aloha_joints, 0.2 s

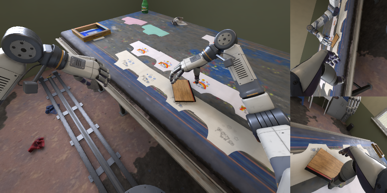R joints 55 32 -29 83 86 -99 -55, 578 -191 57, 3 3 -100, 1 100 3, 96, tips 15 -14 122, 21 105 124, 4 108 124, -13 109 121, -27 104 102. L joints 53 54 -30 121 90 -81 -42, 484 189 132, 39 0 -92, -1 100 0, 50, tips 15 -14 124, 21 -79 125, 4 -79 126, -13 -80 122, -27 -82 110. Torso joints 550. Base. Head 0 49. Camera 128 0 459, 66 0 -75, 0 -100 0
[0.924, 0.948, -0.531, 2.105, 1.574, -1.420, -0.736, 0.52, 0.015, -0.014, 0.124, 0.021, -0.079, 0.125, 0.004, -0.079, 0.126, -0.013, -0.080, 0.122, -0.027, -0.082, 0.110, 0.965, 0.563, -0.504, 1.440, 1.493, -1.734, -0.954, 1.00, 0.015, -0.014, 0.122, 0.021, 0.105, 0.124, 0.004, 0.108, 0.124, -0.013, 0.109, 0.121, -0.027, 0.104, 0.102, 0.550, 0.000, 0.000, 0.000, -0.001, 0.851]

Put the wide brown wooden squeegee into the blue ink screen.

[0.924, 0.948, -0.531, 2.105, 1.574, -1.420, -0.735, 0.52, 0.015, -0.015, 0.124, 0.021, -0.080, 0.125, 0.004, -0.078, 0.125, -0.013, -0.079, 0.122, -0.027, -0.082, 0.110, 0.966, 0.560, -0.506, 1.415, 1.502, -1.742, -0.963, 1.00, 0.015, -0.017, 0.120, 0.021, 0.111, 0.122, 0.004, 0.111, 0.123, -0.013, 0.111, 0.120, -0.028, 0.107, 0.101, 0.550, 0.000, 0.000, 0.000, -0.001, 0.851]
